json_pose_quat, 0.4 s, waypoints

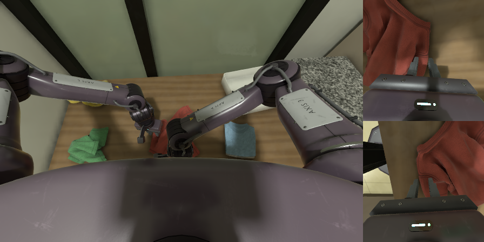R 252 6 40, 7 2 -100, 97 22 7, 26. L 379 139 38, -2 -6 -100, 19 98 -7, 26. Base. Head 0 64. Camera 118 1 722, 43 0 -90, 0 -100 0
{"right": {"position": [0.252, 0.006, 0.040], "rotation": [0.021, 0.623, 0.781, 0.027], "gripper": 0.026}, "left": {"position": [0.379, 0.139, 0.038], "rotation": [0.006, -0.095, -0.995, 0.032], "gripper": 0.026}, "base": [0.000, 0.000, 0.000], "head": [0.002, 1.118]}

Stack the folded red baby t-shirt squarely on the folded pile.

{"right": {"position": [0.253, 0.006, 0.015], "rotation": [0.024, 0.613, 0.789, 0.029]}, "left": {"position": [0.379, 0.138, 0.016], "rotation": [0.006, -0.101, -0.994, 0.032]}}
